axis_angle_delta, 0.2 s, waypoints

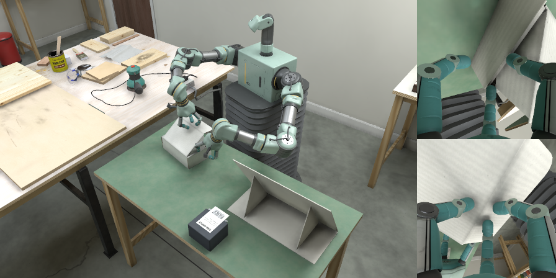R 508 0 159, -28 -2 -96, -96 -1 28, 31, tips 0 -28 142, 15 10 140, -20 14 141. L 518 133 76, 3 -53 -85, 86 -42 29, 59, tips 0 41 146, 30 -17 146, -36 -11 145. Base. Camera 1280 1290 1236, -44 -65 -62, -81 58 -4

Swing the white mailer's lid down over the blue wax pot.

right position: -0.5 0.0 -1.4; rotation: 0.06 -1.00 0.00 11.2; gripper: 3.0; thumb: 0.0 -0.4 0.2; index: 1.0 0.5 0.4; middle: -0.6 0.1 0.3
left position: -0.4 0.1 -1.5; rotation: 0.72 0.69 0.02 2.4; gripper: 4.5; thumb: 0.0 -0.4 0.0; index: 0.1 0.0 0.0; middle: 0.6 -0.6 0.1
base: 0.0 0.0 0.0
